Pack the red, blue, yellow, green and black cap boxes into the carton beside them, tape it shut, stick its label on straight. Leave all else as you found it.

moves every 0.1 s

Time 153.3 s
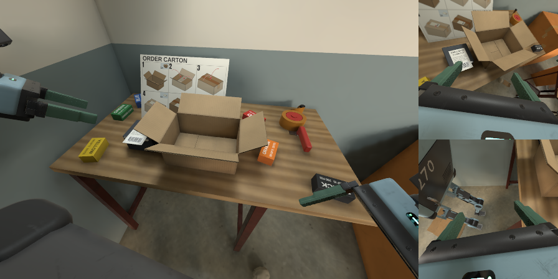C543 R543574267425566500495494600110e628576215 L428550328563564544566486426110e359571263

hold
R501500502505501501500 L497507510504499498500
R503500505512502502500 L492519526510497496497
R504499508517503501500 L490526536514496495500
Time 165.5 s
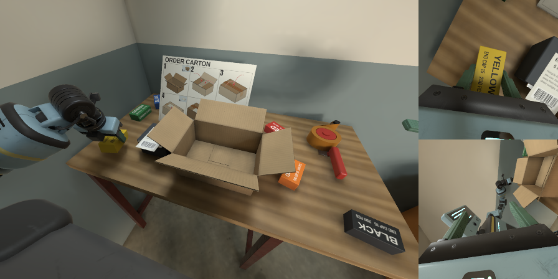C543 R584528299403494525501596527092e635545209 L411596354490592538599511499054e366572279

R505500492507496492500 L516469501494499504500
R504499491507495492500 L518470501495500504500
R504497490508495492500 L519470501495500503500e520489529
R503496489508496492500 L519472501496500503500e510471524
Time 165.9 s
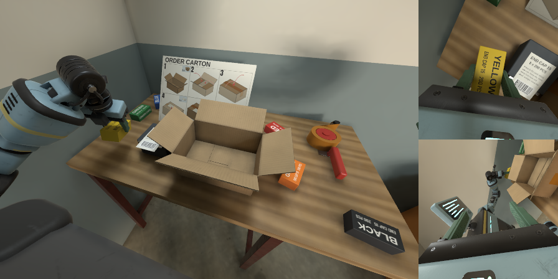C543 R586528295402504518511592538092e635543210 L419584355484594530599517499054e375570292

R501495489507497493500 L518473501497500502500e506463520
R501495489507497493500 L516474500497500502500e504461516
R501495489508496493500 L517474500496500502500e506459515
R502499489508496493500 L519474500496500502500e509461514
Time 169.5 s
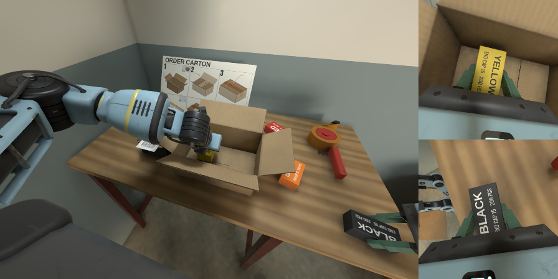C543 R602613281454585526550500587055e636550191 L498608351516585550595500469055e415539319

L500513500
L500504500
hold
hold
hold
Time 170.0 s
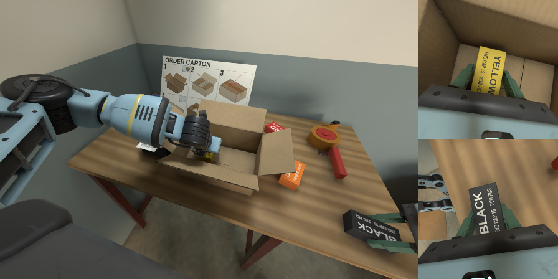C543 R602613281454585526550500587054e636550191 L498610351516585550595500469064e415541320

R498483504499507502500 L500484498
R496465510497514505500 L499467497500500500512
R491455515497516505500 L498454495e493474496
R486455520497516505500e501496504 L496450495e492471494
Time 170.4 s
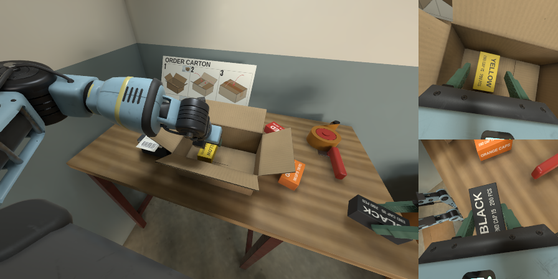C543 R600601285454583531563506577054e636548191 L497598350517585550595500468076e413534319

R481457524498515504500e501493517 L492449503502502501500e488474492
R477461525497514503500e501491524 L485454512504505503500e484479491
R474463527498513502500e500492529 L475464521505505504500e476486489
R471466527498513502500 L467471528505504502503
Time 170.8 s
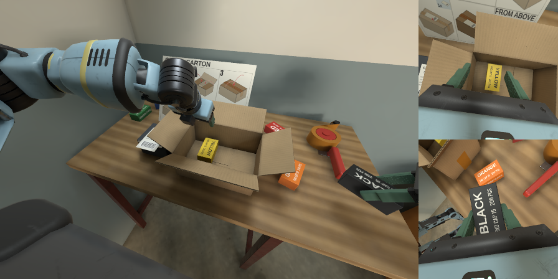C543 R589581297459583538579512560054e636545201 L489576356517582554593506463077e406525315

R469470527498513502500 L461481531503503502500
R467471528498512502500 L459486532503502501500
R466475528498512501500 L459492531
R465477527498512500500 L458496531502501500500e474505486
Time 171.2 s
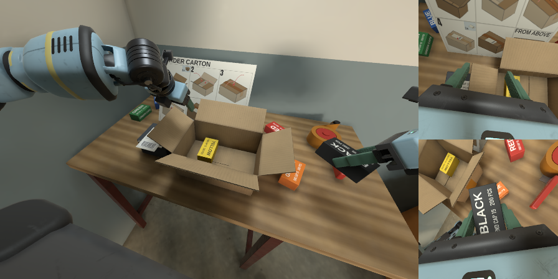C543 R577571307464583542588515546054e633541218 L474571368518581557592508460079e392527309

R462479527499512500500 L457499531502501500500e476506486
R461482527499512500500e481482543 L457501531502501500504e478509487
R460486527498512500500e476481544 L456505531502501500500e481510488
R459487526499512499500 L457505531502500499500e485508490
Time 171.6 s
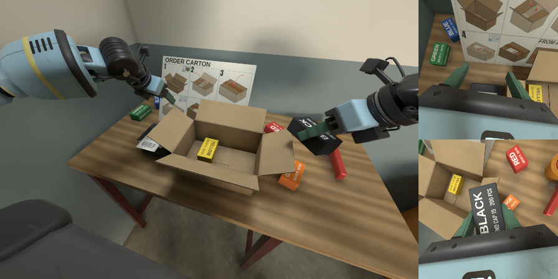C543 R558562321473585546595516527054e625533238 L453572384519578559591509459083e383530303

R458492525499512498500 L457508529502500499500e488508492
R458493525499512498500 L458508529502500499500
R458498524499512498500 L458511529502499499500
R457501524500513498500 L459513530502499498503
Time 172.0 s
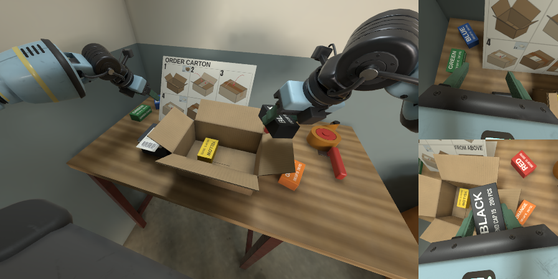C543 R539561332485586548599513508054e609527256 L434576397520576561591508460084e379534301

R457506522500514497500 L459516529501499498500
R458511520500514496500 L460518529501499498500
R460517518501515495500 L462521529502498497500
R465523516501516494500e447497524 L464525528502498496500
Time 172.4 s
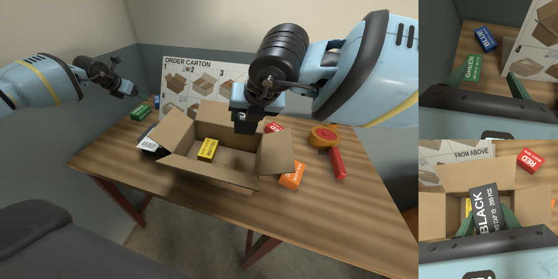C543 R521567341502587550599506486054e588524270 L417585410522575563592505462086e380539302

R475529512502516494500 L471531526502497496500
R485529508503515494500 L479534523502496495500
R494519503502510496500 L490523514
R498506501 L497508505
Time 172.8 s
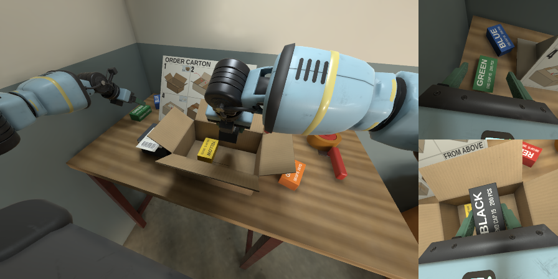C543 R515577343517585550595500468054e572526276 L409596418524572565594500466086e385546306

R501500499 L501499500500499500500
L501500499500499500500
hold
R499503500 L500503501500500500497
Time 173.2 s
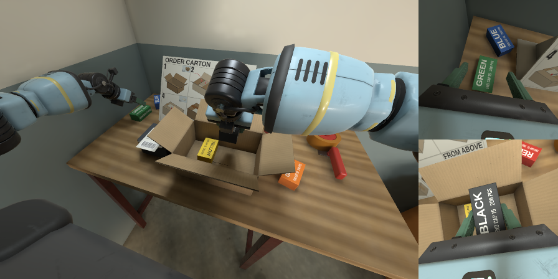C543 R515577344517585550595500468054e572526276 L409596418523572565594500466086e385546306

R499518500 L501512503
R500535500 L503522506500501500495
R500544501500499500500 L504527507
R499544501 L504526507500501500493
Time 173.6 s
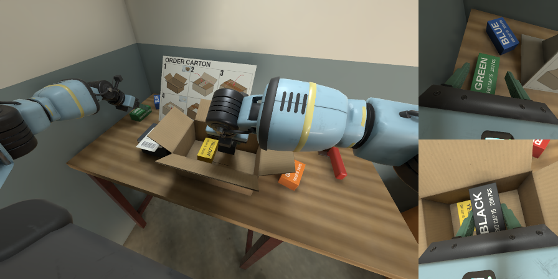C543 R515592344517585550595500469054e572533277 L410605420524572565594500465073e389551309

R499542500 L503522506
R499539500 L502517504500500500479
R499533500e495515502 L501510502
R497524501
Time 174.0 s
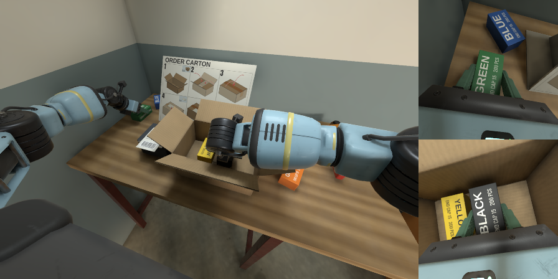C543 R515607344517585551595500469054e571542279 L411611422524572565594500465055e394555311

R489512504
R481505506
R477501507
R478502507500500500510
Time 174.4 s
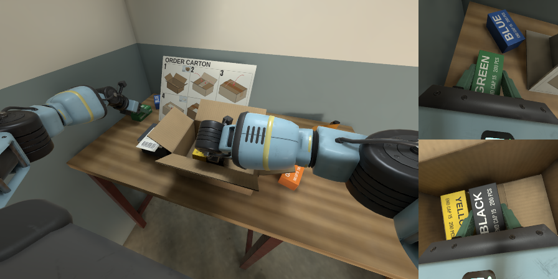C543 R506610347516585551595500469055e563545280 L411611422524572565594500465054e394555311

R487502504
hold
hold
hold
hold
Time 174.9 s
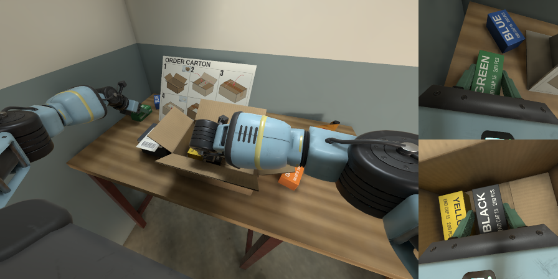C543 R504610347516585551595501469064e560546281 L411611422524572565594500465054e394555311

R500486499 L506482496499502501500
R499468498499500499512 L512461490498504502500e483472493
R499453495 L518451484499505502500e480467491
R500450491500499500500 L523458478499504502500
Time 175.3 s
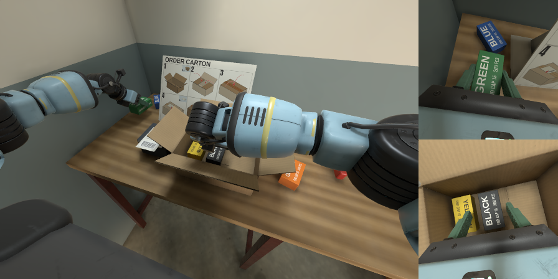C543 R504598346517585550595500469076e561539280 L416598418526573563592501461054e388546308

R508454489501496500500 L528463476499503501500
R518462486501493500506 L532467474498502501500
R527470480502492500500 L535470473498502501500
R533478476502493500506e545482484 L536472472e496492495
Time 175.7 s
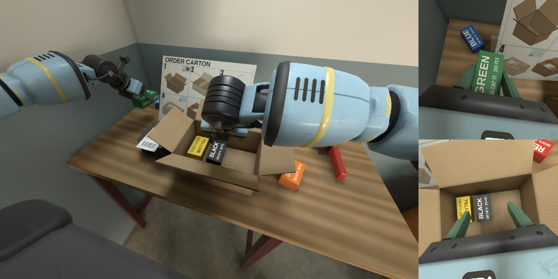C543 R512579338511583554598501479088e573528276 L431582405527575560590502457054e382538304

R535484474501494499500e526490490 L536475471499501501500e496486495
R536487473501494499506e544489479 L537477471499501501500
R537489473501494501500 L538479472498501500500
R538489473501494501507 L540482471498501500500
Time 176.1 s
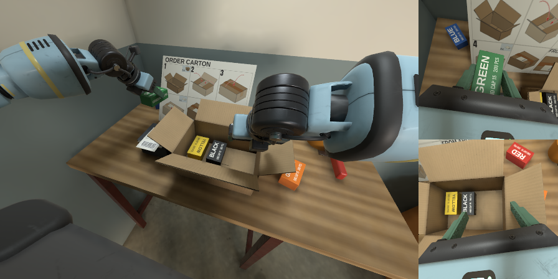C543 R526574328507582556599500487094e593523267 L445573394526577558590502456054e382532302

R537487474501494500500 L540481471
R536486474501494499508 L540484470499500501500e511485505
R535484475502494500500 L540486470498500501500
R535481476502494500500e535495460 L541488470
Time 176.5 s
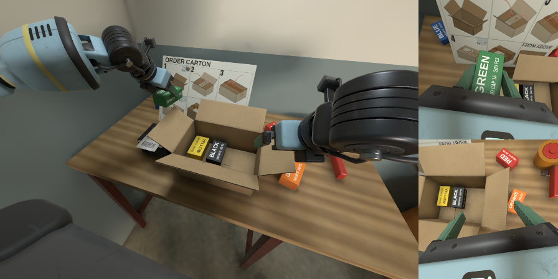C543 R544567315501580560600500497109e612522252 L465565379526578557590502456054e386527305

R534477477502494500500 L542489470498500500500
R529476480502495500500 L542490470498499500500
R517485488501497500500 L542493470498499501500e527485511
R506495497 L543495470499499501500e530485511
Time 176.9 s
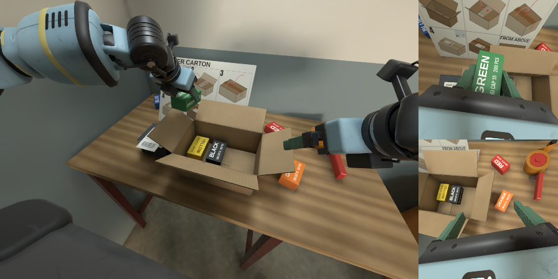C543 R554559308497579562600500504109e623521237 L484562365524580555590503457054e396521309

R500500501 L542497471498499500500e532486510
L543499471498498500500e536487510
L543502470498498500500e538488509
L543506471498498500500
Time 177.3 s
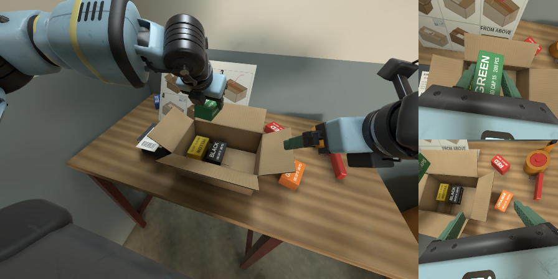C543 R554559308498579561600500504109e623521237 L502562352522581554591502459054e411515313

R500500500 L543511473497497500500
L541517475497496501500
L535527481497494500500
L527534487496493500500e536510505
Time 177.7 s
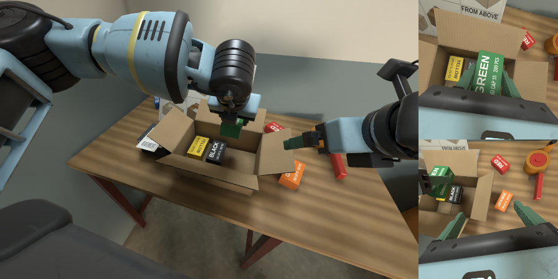C543 R554559308498579561600500504109e622521237 L519571342518584551594501467054e430516317

L515524494
hold
L499499500500500499500
hold
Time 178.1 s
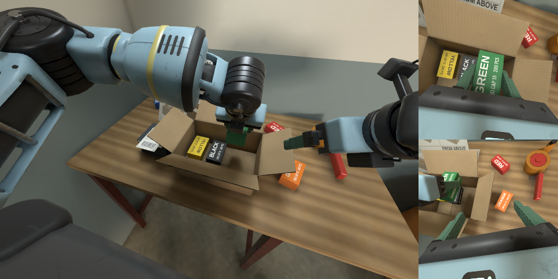C543 R554558308498579561600500504109e623521237 L521575341517585550595500469054e436517317

L500500500
L501503501
L502518502
L503534503
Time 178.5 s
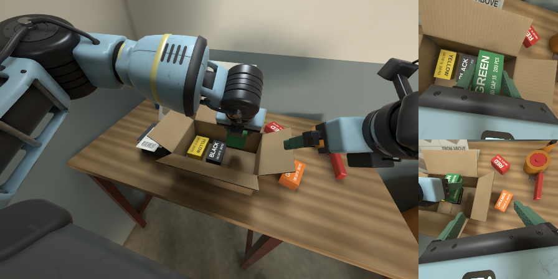C543 R554559308498579561600500504109e623521237 L522581342517585550595500469054e437519318

L504543503
L504543503e510522505
L504540502e510519503
Re501502500 L503536502e509518503
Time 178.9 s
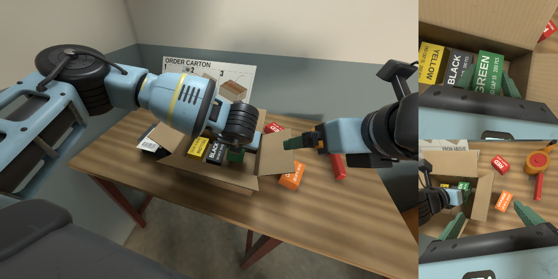C543 R554559308498579561600500504109e623521236 L523599343516585550595500469054e441529320

L501532501
L501521501501500500510
L500514499
hold
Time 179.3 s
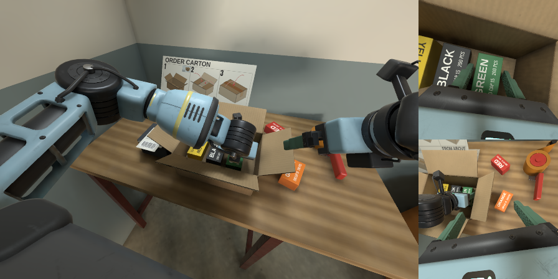C543 R554559308498579561600500504109e623522237 L524608343516585551595500469064e443535321

hold
hold
hold
L499484499
L499467497500500500512
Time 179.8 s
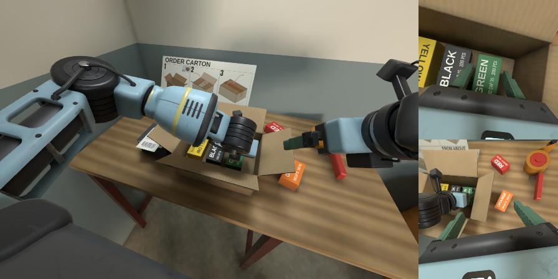C543 R554559308498579561600500504109e623522237 L523603343516585551595500469064e442534320

Re500500500 L499454495e493473496
L497451495501501500513e492472495
L494456504506504497500e482475495
L491465515511507495504e474486497
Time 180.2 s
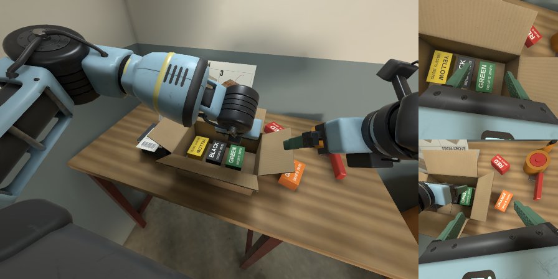C543 R554559308498579561600500504109e623522237 L522585343519582554594500467078e437522319

L489473522513509494500e468494498
L488476525514509493504e468496497
L490475522515509493500e469497496
L493472517515509493500
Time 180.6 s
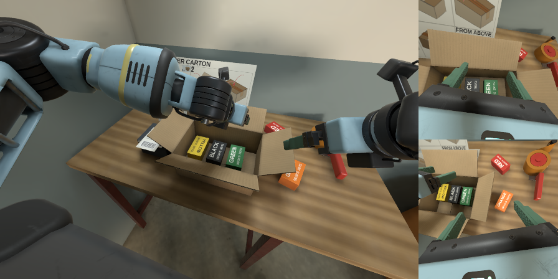C543 R554559308498579561600500504109e623522237 L518573352535567566589499454086e423520317

L497467513514509493500
L499466511513508493500
L499479506509505496500
L500493502503502498503
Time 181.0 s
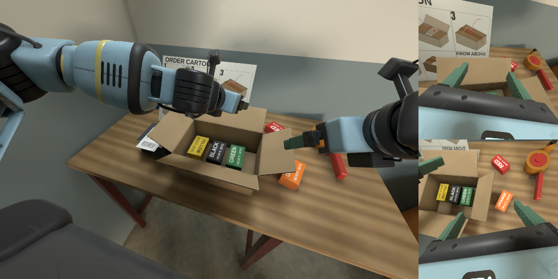C543 R554558308498579561600500504109e623521237 L516560357548550572583500444086e414520316

hold
hold
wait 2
B501501498
B503506493
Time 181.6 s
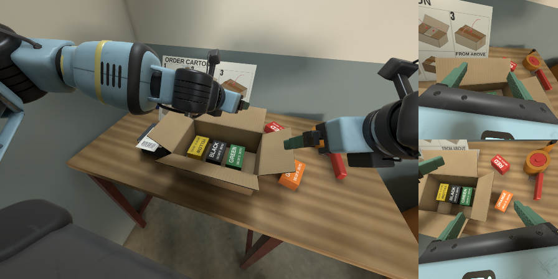C543 R554558308498579561600500504109e623521237 L517560357549550572583500444089e414521316

B506512486
B509519479
B512524474
B515528469
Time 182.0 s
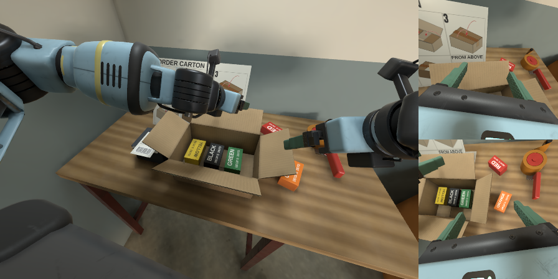C543 R554558308498579562600500504109e623521237 L517561357549550572583500444089e414521316

B517531464
B518533461
B518534461
B518533462
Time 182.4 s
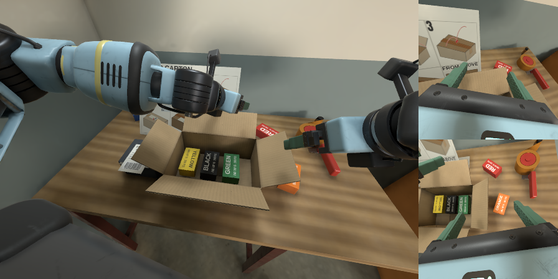C543 R554558308498579561600500504109e623521236 L517561357549550572583500444089e414520316

B517531463
B516529466
B514525471
B511520477
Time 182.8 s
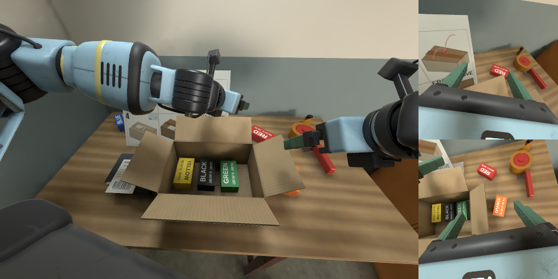C543 R554558308498579561600500504109e623521236 L517561357549550572583500444089e414520316

B507515483
B504509489
hold
hold
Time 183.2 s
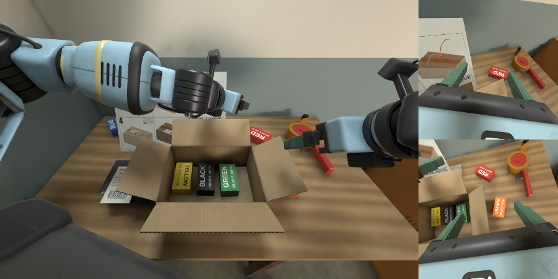C543 R554558308498579561600500504109e623521236 L517561357549550572583499444089e414520316

R505506518498493497500 B500500500
R508512537496486493497
R511515548496484493500
R512512550497484495496e491508517
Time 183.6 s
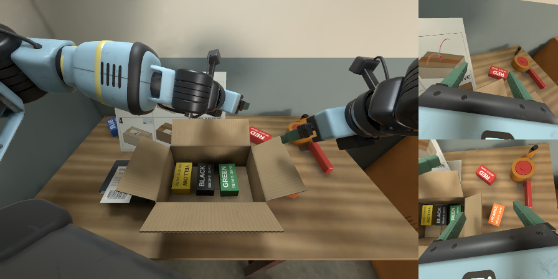C543 R556562318495582558598494517106e621525242 L517561357549550572583500444089e414520316

R513511549497484497500
R511512549498485498495
R507516550499485500500
R502519549500485502495
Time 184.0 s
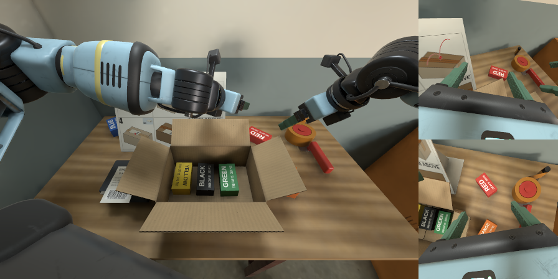C543 R561568343483585551590492543097e614530252 L517560357549550572583500444089e414520316

R498524547501485504500
R494529543503485505496
R488535538504485506500
R483539533505485508500
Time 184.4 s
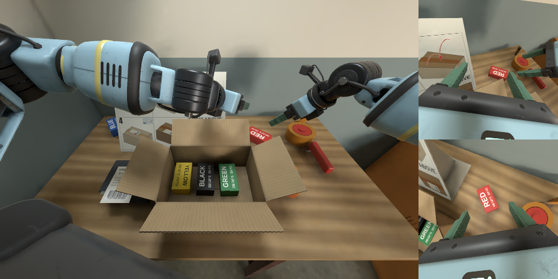C543 R559580362466581547578497562088e604542263 L517561357549550572583500444089e414520316

R480541526506486510500
R481539518507488510500
R488524509505492506500
R496507503
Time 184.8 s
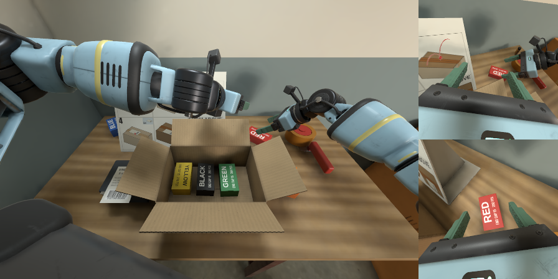C543 R552595370448572545566500575088e594556269 L517561357549550572583500444089e414520316

hold
hold
R497513502500500500496
R495525505500500500491
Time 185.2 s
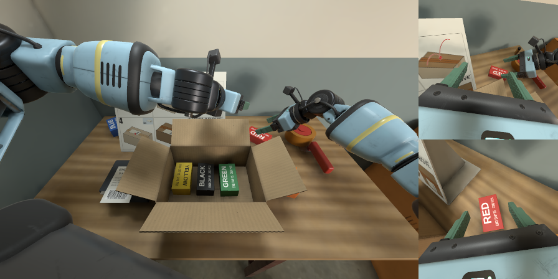C543 R552596370448572546566500575086e593557269 L517560357549550572583500444089e414520316

R494529505
R495526505500499500493
R495523504
R496519503
